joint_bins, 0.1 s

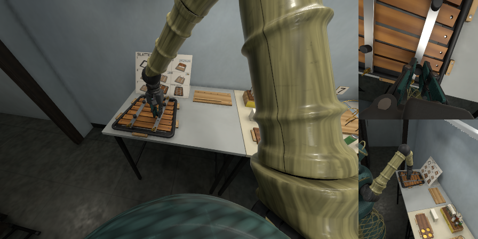R joints 141 4 20 108 -26 -39 63, 703 -81 84, 0 -1 -100, -48 -88 0, 18. Torso joints 562. Base. Head -18 45. Camera 128 -25 593, 67 -22 -71, -31 -95 0

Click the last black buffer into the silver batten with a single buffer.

128 128 128 128 128 128 128 0 128 128 128 128 128 128
